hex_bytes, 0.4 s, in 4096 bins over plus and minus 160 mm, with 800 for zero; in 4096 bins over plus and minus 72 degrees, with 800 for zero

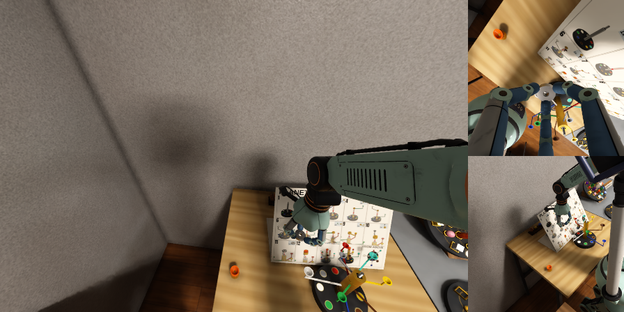R 200 496 263, -1 100 1, 98 1 19, 27, tips 0 -21 146, 19 11 146, -19 11 146. Base. Camera 733, 0 61 79, 100 0 0

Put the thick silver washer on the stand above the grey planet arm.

448C4480880F7FE8F5EA9800800800800800800800800800800800800
